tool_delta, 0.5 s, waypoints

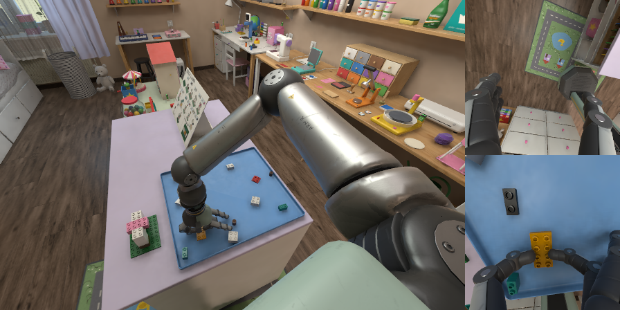R -111 659 306, -1 100 0, 97 1 25, 17, tips 0 -19 129, 23 101 131, 0 16 131, -23 101 130. L -665 342 -60, 0 100 0, 85 0 52, 126, tips 0 76 145, 23 -74 147, 0 -74 147, -23 -74 147. Base. Head -32 43. Camera 673, 0 69 72, 100 0 0

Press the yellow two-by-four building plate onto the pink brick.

R504475444500500520485t500506496i500488508m500489495r500488509 L500500500500500500500 B500500500
